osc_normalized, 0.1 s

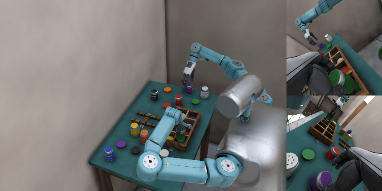R 594 -394 949, 0 1 -100, 10 99 1, 56, tips 15 11 125, 21 82 126, 4 83 126. L 419 32 965, 0 0 -100, -26 97 0, 43, tips 16 -17 124, 22 -76 126, 4 -75 125. Base. Camera -55 914 2004, 49 -61 -62, -82 -57 -8

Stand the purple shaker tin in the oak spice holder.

[0.003, -0.003, -0.002, 0.003, -0.003, -0.006, -0.16, 0.000, 0.000, 0.000, 0.000, 0.000, 0.000, 0.000, 0.000, 0.000, 0.000, 0.000, 0.000, 0.000, 0.000, 0.000, 0.41, 0.000, 0.000, 0.000, 0.000, 0.000, 0.000, 0.000, 0.000, 0.000, 0.000, 0.000, 0.000]
